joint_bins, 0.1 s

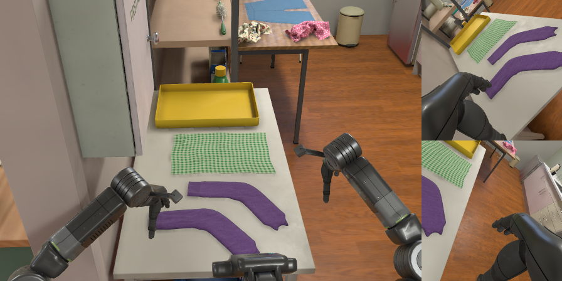R joints 140 23 -80 68 -96 97 -136, 605 -123 1128, 0 0 -100, 100 0 0, 96, tips 15 -12 123, 21 106 124, 4 106 125, -13 107 122, -28 104 102. L joints 28 125 31 110 121 -81 35, 394 314 1107, 0 0 -100, -100 0 0, 96, tips 15 12 123, 21 -106 124, 4 -106 125, -13 -107 122, -28 -104 102. Torso joints 121. Base. Camera -438 -37 1976, 80 19 -57, 23 -97 -2

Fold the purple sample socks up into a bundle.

128 128 128 128 128 128 128 255 128 128 128 128 128 128 128 128 128 128 128 128 128 128 128 128 128 128 128 128 128 128 255 128 128 128 128 128 128 128 128 128 128 128 128 128 128 128 128 131 118 132
